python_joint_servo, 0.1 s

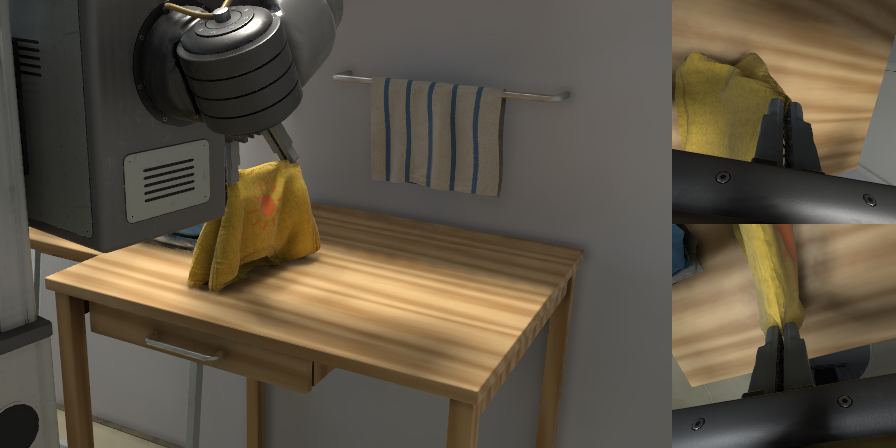R joints 115 -11 -103 114 -65 5 32, 383 67 192, 16 8 -98, 7 -100 -7, 3. L joints 99 32 -99 113 -54 -9 -1, 546 85 190, 30 -43 -85, 6 -88 47, 4. Torso joints 689. Base. Camera -528 -834 524, 76 57 -31, 61 -79 3
right.servo_j([2.011, -0.185, -1.804, 1.997, -1.137, 0.086, 0.550])
right.gripper.move(0.003)
left.servo_j([1.728, 0.553, -1.733, 1.979, -0.948, -0.151, -0.025])
left.gripper.move(0.004)
torso.move(0.689)
base.move(0.000, 0.000, 0.000)

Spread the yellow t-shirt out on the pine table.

right.servo_j([1.975, -0.154, -1.832, 2.038, -1.128, 0.053, 0.549])
right.gripper.move(0.000)
left.servo_j([1.723, 0.481, -1.766, 1.931, -0.948, -0.139, -0.017])
left.gripper.move(0.001)
torso.move(0.690)
